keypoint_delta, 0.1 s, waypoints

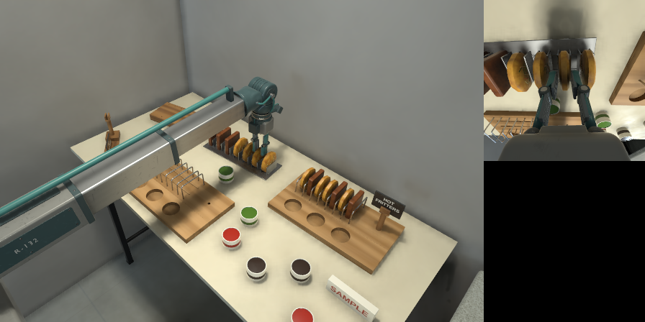R 63 779 977, 0 100 0, 77 0 -63, 23. Base. Camera 1636, 0 65 76, 100 0 0

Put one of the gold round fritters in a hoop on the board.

R501500501502500495494500502 B500500500
